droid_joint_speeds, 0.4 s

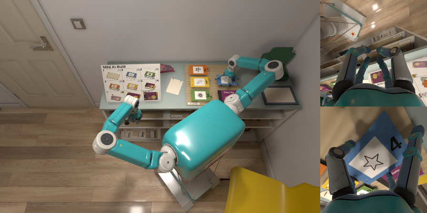R joints 57 114 -80 111 103 -62 -135, 306 -571 55, -1 -1 -100, -80 60 0, 102, tips 0 -58 123, 90 0 114, 0 57 123, -88 0 115. L joints -64 146 78 114 -66 74 137, 375 233 163, -1 0 -100, 25 97 0, 22, tips 0 18 123, 18 0 123, 0 -18 123, -18 0 123. Torso joints 374. Base. Camera -200 444 1327, 42 -29 -86, -59 -81 -1

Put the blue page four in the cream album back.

[0.00, 0.01, 0.01, 0.00, 0.01, -0.01, -0.01, 0.31, 0.000, -0.002, -0.002, 0.003, 0.000, -0.005, 0.000, 0.002, -0.003, 0.000, 0.000, 0.000, 0.00, 0.00, 0.00, 0.00, 0.00, 0.00, 0.00, 0.83, 0.000, 0.000, 0.000, 0.000, 0.000, 0.000, 0.000, 0.000, 0.000, 0.000, 0.000, 0.000, 0.000, 0.000, 0.000, 0.000]
